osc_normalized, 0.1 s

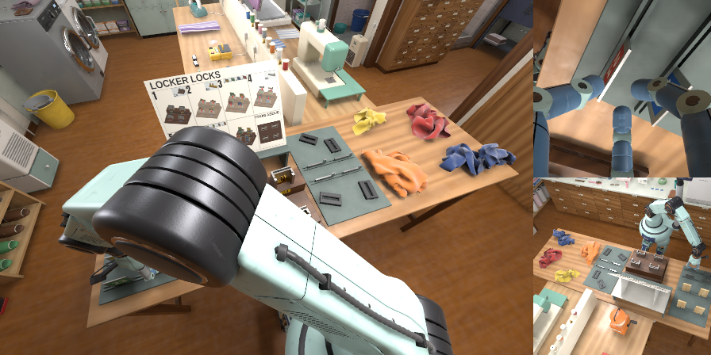R 211 504 98, -1 -1 -100, 98 18 -1, 25, tips 0 -27 147, 15 9 147, -15 9 147. Base. Camera 43 200 715, 55 -8 -83, -14 -99 0

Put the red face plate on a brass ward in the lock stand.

[-0.010, 0.003, -0.043, 0.000, 0.000, -0.007, 0.65, 0.000, 0.000, 0.000, 0.000, 0.000, 0.000, 0.000, 0.000, 0.000, 0.000, 0.000, 0.000]
